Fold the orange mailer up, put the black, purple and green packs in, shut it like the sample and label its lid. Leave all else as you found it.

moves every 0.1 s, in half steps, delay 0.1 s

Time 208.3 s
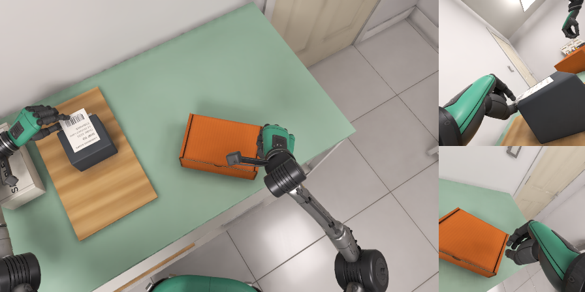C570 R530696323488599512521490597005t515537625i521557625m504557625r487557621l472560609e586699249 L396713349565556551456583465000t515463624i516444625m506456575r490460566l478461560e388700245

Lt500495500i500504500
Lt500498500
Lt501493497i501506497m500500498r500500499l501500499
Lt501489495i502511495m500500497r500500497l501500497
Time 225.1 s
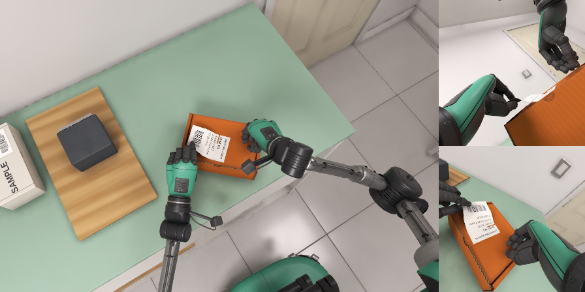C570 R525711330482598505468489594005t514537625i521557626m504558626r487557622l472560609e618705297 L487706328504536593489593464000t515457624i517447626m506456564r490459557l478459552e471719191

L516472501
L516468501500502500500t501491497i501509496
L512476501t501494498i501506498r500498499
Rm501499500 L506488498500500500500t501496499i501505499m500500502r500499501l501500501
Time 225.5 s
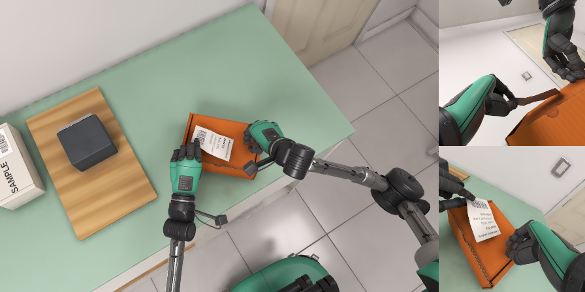C570 R526712330482598505468489594005t515537624i521557626m504557625r487557622l472560609e619706297 L490699328505537593489593464000t515457624i516447625m506455563r490458556l478459551e478725193

Lr500500502l501501502
L500500500i501506498m500501503
Rm500499501 Lt501495498l500501502
Rt499498500
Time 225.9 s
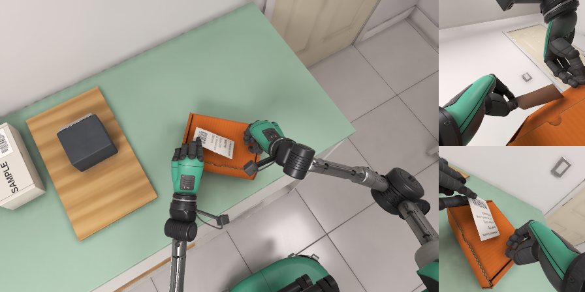C570 R526712330483598505468489594004t516538624i521557626m505557625r487557622l472560609e619706297 L490699327505537593489593464000t515459625i517447626m506456565r490458558l479459553e480727193

hold
Rt499499500 L502498498
Rm499501501
Rt500501500 L502498498
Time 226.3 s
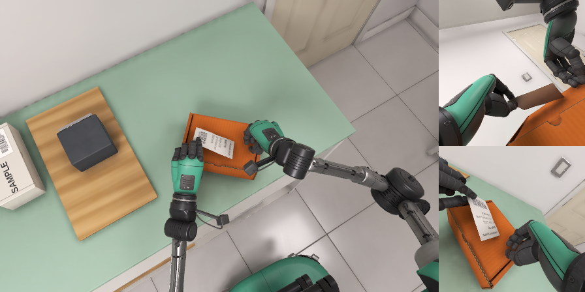C570 R526712330483598505468489594005t515536624i521557626m504556625r487557622l472560609e619705297 L490699327504537593489593464000t515459624i517447626m506456566r490458559l478460554e481727193

hold
hold
R502480500 L502494502e512508505
R504454500 L506490504e523514512
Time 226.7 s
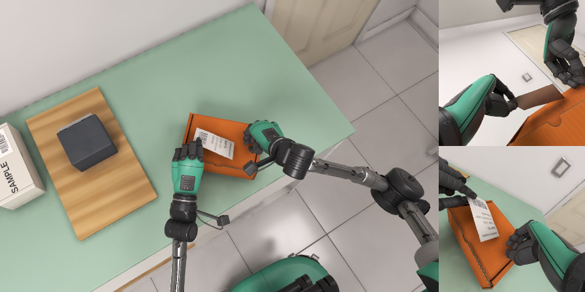C570 R526711330483598505468490594005t515537624i521557626m504557626r487557622l472560609e618705298 L490699327505537593489593464000t515459624i517447626m506456566r490458559l478460554e482728194

R504438500498502500500 L515490509498498500500
R504444498m500500499 L527494516498496498500
R502464498 L534498523496494496500
R496484500 L538504527494492496500
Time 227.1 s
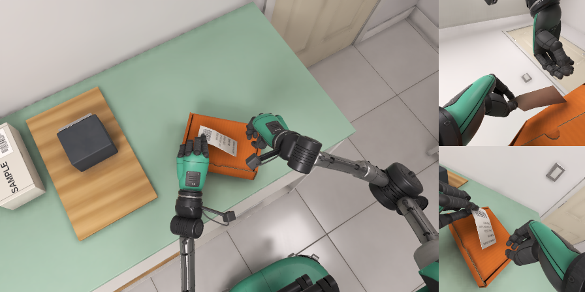C570 R527700330483598504468490594005t515537624i521557626m504557625r487557622l472560609e615700300 L496697331503539592492592462000t515459624i517447626m506456566r490458559l478460554e495734200

R484498503 L529512518e554518522
R469506506 L516522505498496500500e514506499
R455512507 L502532494
R447514508 L497534490
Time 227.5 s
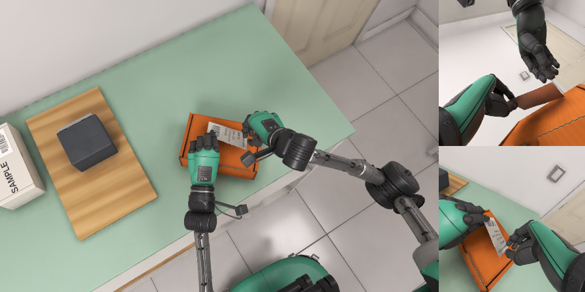C570 R521701331483599504468491594005t515537624i521557626m504557625r487557622l472560609e611699299 L499702332500540592493591460000t515459624i517447626m506456566r490458559l478460554e501737201

R447514510 L497530490
R451516510 L499524492
R461520507 L500522494
R474526504 L498520494
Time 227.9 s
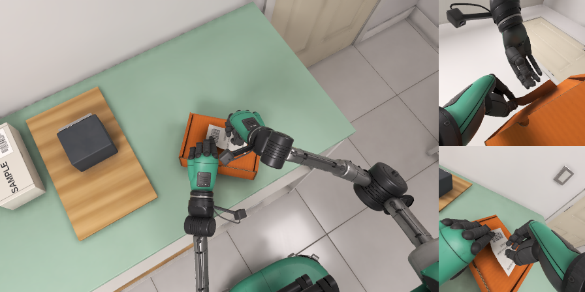C570 R511704333484599504468491594005t515537624i521557626m504557625r487557622l472560609e603698298 L498707330500540592493591460000t515459624i517447626m506456566r490458559l478460554e498736197

R486532501 L498512496
R494536502
R498536500e510512497
R498534500
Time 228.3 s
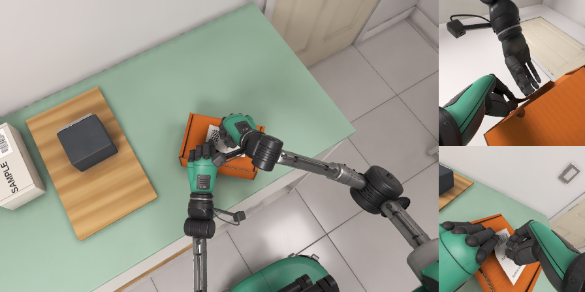C570 R509711333483598504468490594005t515537624i521557626m504557625r487557622l472560609e603700297 L498709330501540592493591460000t515459624i517447626m506456566r490458559l478460554e497736196

R500524500
Lt502492498r500500501
Rt500498501m501500501 Lt502491498i500506498r500500499l501499499
Lt503489497i501507497m500499498
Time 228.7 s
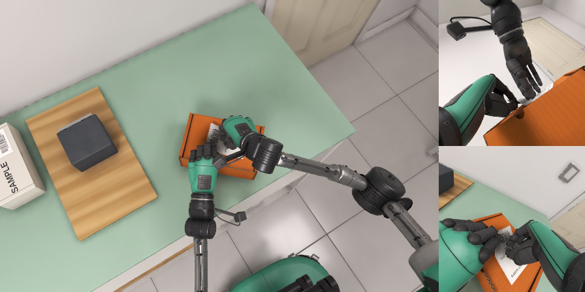C570 R509711333482598505468489594004t515538624i521557626m504557625r487557622l472560609e603700297 L498709330500540592493591460000t515459625i517447625m506456566r490458559l478460554e497736196

Lt502492498i501506498l500499499
Rm500500501 L496498504t501497499i501502499m500500499r500500501l500501500
Rt499497501 L496496504t500501500i500499500m500501501l500501501
L496494504t500502500
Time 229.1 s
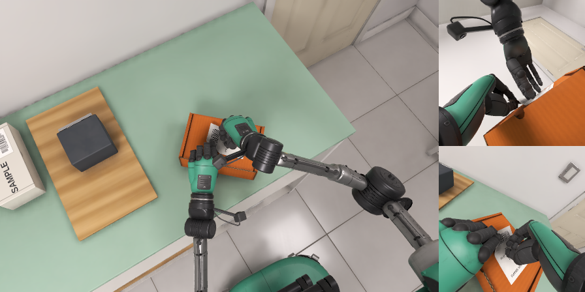C570 R509711333482598505468489594004t515538624i521557626m504557625r487557622l472560609e603700297 L498708330500540592493591460000t515460625i517447625m506456565r490458559l478460553e497736196

L498494506t499502499i499497500
Rt499497501 L496496506t499501499i500497500
Rt499496501m500500502 L496496504t498504499i499494500m500500502r500500501l500500501
Lt498507499i499492500m500499504r500500502l500501503
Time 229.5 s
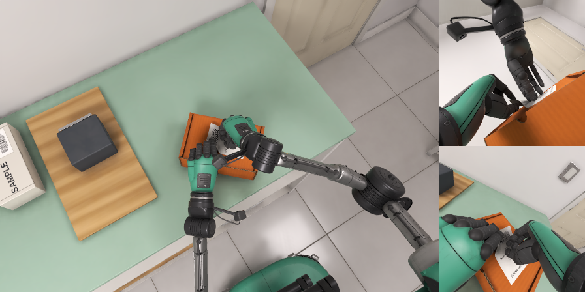C570 R509711333482598505468489594004t515538624i521557626m504556625r487557622l472560609e603700297 L498707330500540592493592460000t516466625i517444625m506456566r490458559l478460554e497736197

Rm500501502 L496500504t498507498i499493500r500500503l501501504
L492502501500500504500m500499504r500500503l501501504
L488502501501500508500
Rm499503502 L484502499501500512500t498501500m500500502r500500502l500500502
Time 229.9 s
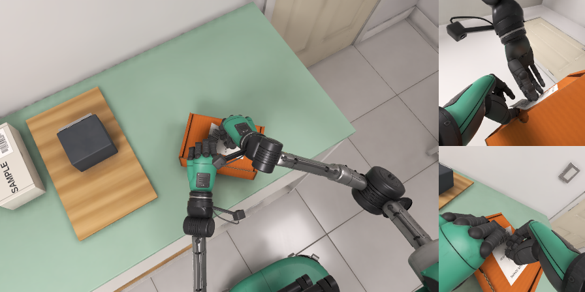C570 R509711333482598505468489594004t515537625i521557626m504555625r487557622l472560609e603700297 L497707331499539592490591461011t517473623i516437625m506455571r490458563l479461558e495735197

L482500497501500512500m500500502
L480500496501500512500t495499500
Rm499504502 L478500496503500512500t493498500r500501501
Rt499496500m500504502 L482504499501502512500t499498500m500501501
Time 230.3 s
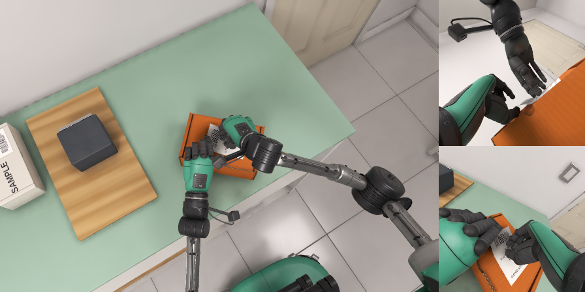C570 R509711333482598506468489594004t515537624i521557626m504556625r487557622l472560609e603700297 L494707330496538593483591462011t513472624i516437625m506455573r490458564l478461559e487731195

L486504501501500510500r500501501
Rm500504502 L490504503502500506500m500501501r500501501
hold
L498500502
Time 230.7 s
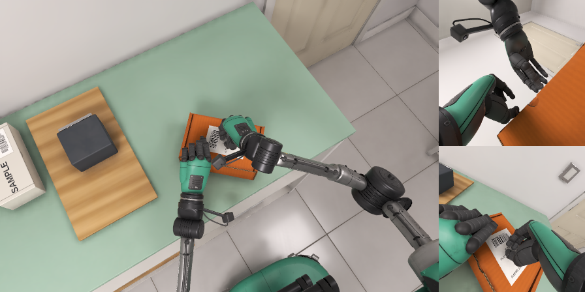C570 R509712333483598506468489594005t515537624i521557626m504556624r487557622l472560609e603700297 L492707330494536593478590464009t514471624i516437625m507456574r490460566l478461559e482728194

Rm500505503
R500520500 L500500502496502500500
R500516500t499497502 L498492502486510495500
R502512498 L498484504479518490500
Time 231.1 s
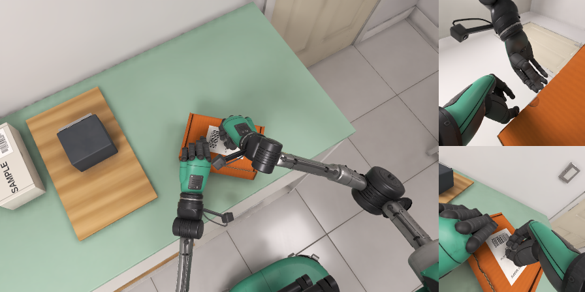C570 R509712333483598505469489594004t515537624i521557626m504556625r487557622l472560609e603700297 L492706329497540592478589461009t514471624i516437625m507457574r490460566l478461559e481727194

R506510496m500506503 L502480504473522486500e437442511
R512508497m500505503 L508484507471524486500e442438518
R518508495t499495501 L525492512471524486500e460448527
R524510496 L541502517471524488500e479464536
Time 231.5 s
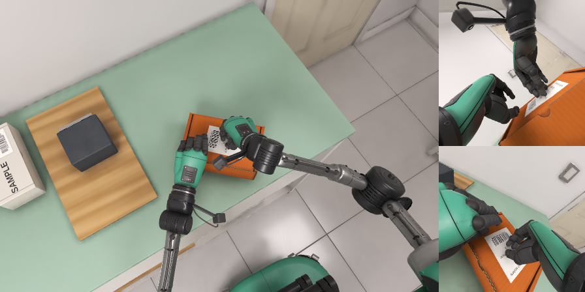C570 R510711332483598505468489594008t514535625i521557626m504559626r487557622l472560609e605701297 L495704330516556581478582448009t514471624i516437625m507457574r490460566l478461559e470715198

R522512496t500499500 L545514520477520490500e495484536
R516514497t501502499m499501501 L535520517485514493500
R510514499t500502499m499500501 L519526512492506495500
R508516501t500502499m499499500 L507524509
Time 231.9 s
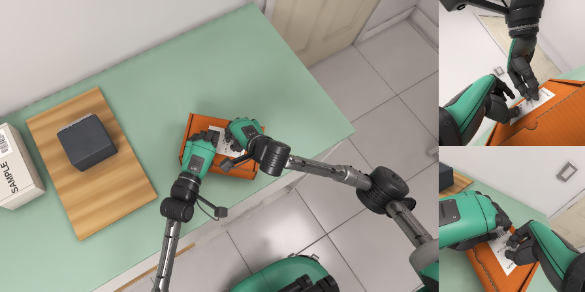C570 R513711332482598506468489594008t515535625i521557626m504560627r487557622l472560609e607702297 L503708333528564572477577440008t514470624i516437625m507457574r490460566l478461559e470714204

R512516499m499498500 L500520506t501500501
R516516497 L495516508
R518516497m500497500 L491512507t500506502
R518516497 L487510509t499508502
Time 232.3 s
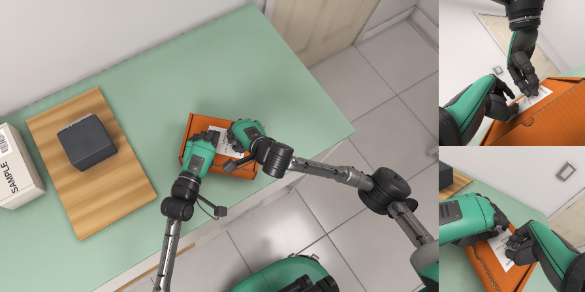C570 R515711331482598506468489594006t515537624i521557626m504558625r487557622l472560609e609703297 L502709334528564572477577440002t517464623i516437625m507457574r490460566l478461559e470714204

R518516497 L485508509t498510502
R518514497m500499501 L483508507t497511503
R518514497 L483508507t496512503
R518514497 L483508507t496513503
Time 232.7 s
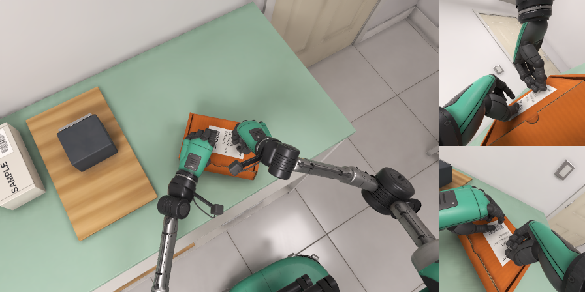C570 R519712330482598506468489594004t515537624i521557626m504555625r487557622l472560609e612704297 L500709335528564572477577440002t518464623i516437625m507457574r490460566l478461559e471714205

R512514499m500501502 Lt495515503
Rt499499501m499502502 Lt494515502
Lt493516502
Rm499503502 Lt493517502
R504510502t499496501i500502500m500506502r500502500l500502500 Lt493518502
R504492502t499489500i500508500m500513502r500508500l500508500 L496514504t493518502
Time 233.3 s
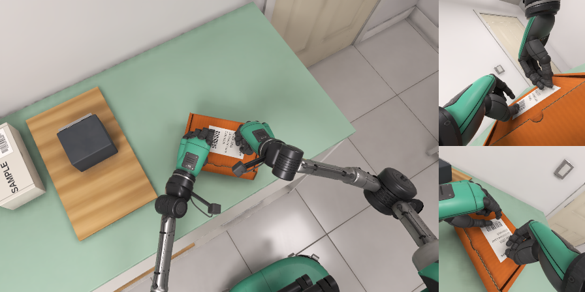C570 R520712329482598505468489594003t515538624i521557626m504555625r487557622l472560609e613704297 L499709335528564572477577441004t517465623i516437625m507457574r490460566l478461559e471714205

R506468500t499481500i500513500m500515501r500513500l501509500 L496518504t493519502
R518450495500494500500t500479499i500517500m500519499r500517500l500515500 L496516502t493519502
R537446491500488500500i500516500m500515499r501512500l500513500 L496510502t492521502i499499500
R559450485500482500500m500509500r500510500l500512500e553488512 L494492504t492523502
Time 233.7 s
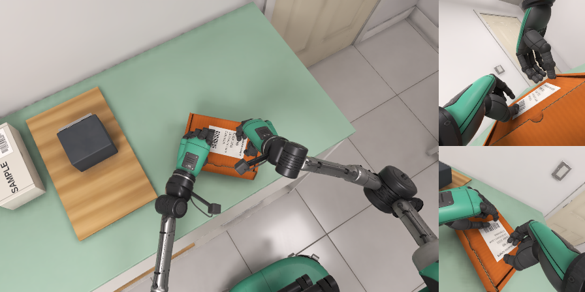C570 R523705328483598505466490593039t514519624i521572626m504574626r487572622l473573610e615702299 L499709335528564572477577441004t516466623i516437625m507457574r490460566l478461559e471714205

R574452478500478500500m500503500 L490474501t492526502i499496500
R582454474500476500500 L474460496t495529500i500491500
R584454474500476500500 L453456488t498529497i500486500
R584454472498474498500 L425452482t502516497i500487500
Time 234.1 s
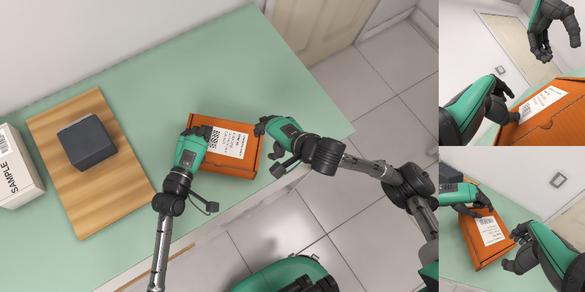C570 R538695324482598502452489587051t515514624i521579626m504579625r487579622l473582610e629701300 L495703335528564571477577440033t509492625i515431625m507456574r490460566l478461559e468711205

R578456474498476498500 L408454477t505494500i500492500
R551472484500484498500 L400456474t505485501
L400458474t504485501
L398458476e482472499
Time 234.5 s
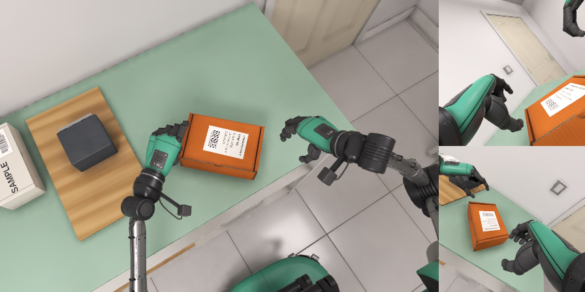C570 R551688320482598500441489580051t515514624i521580626m504579625r487579622l473582610e638700299 L477694330528564572477577440038t514491624i515421625m506456574r490460566l478461559e465707203

R498500500498500500500 L405460479
L441474485
L478490494
hold
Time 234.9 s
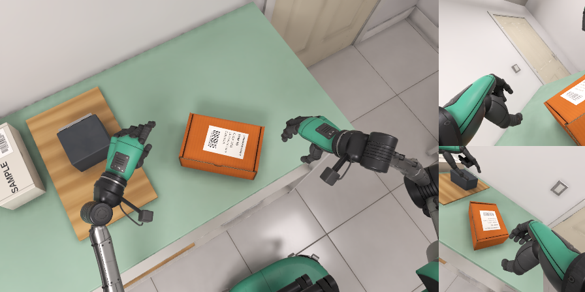C570 R551688319482598499441490580051t515514624i521580626m504579625r487579622l473582610e637700299 L461687327528564572477577440033t515486624i515421625m506456574r490460566l478461559e463703204

hold
hold
hold
hold
